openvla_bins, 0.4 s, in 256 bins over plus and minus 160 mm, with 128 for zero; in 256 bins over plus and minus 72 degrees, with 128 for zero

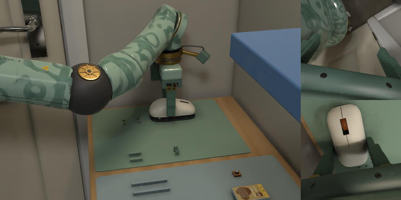R 46 13 937, 3 89 46, 13 45 -88, 57. L -906 392 879, 4 86 52, -81 -27 52, 110. Camera 1256, -2 -89 -46

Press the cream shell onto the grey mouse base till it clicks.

128 134 131 128 128 128 124 128 128 128 128 128 128 255
